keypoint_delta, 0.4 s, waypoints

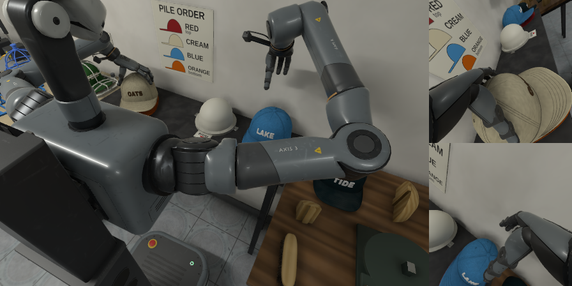R 195 371 694, 0 100 0, 41 0 91, 96, tips 17 -13 122, 29 106 124, 6 107 125, -18 107 121. L -371 553 960, 1 100 0, -100 1 -9, 96, tips 16 24 117, 31 -125 111, 6 -128 111, -20 -124 109. Base. Camera 656, 1 70 71, 100 -1 0

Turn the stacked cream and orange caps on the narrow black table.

R500500500 L501501501498499496498501500t496476509i499509505m500507503r501509504 B500500500
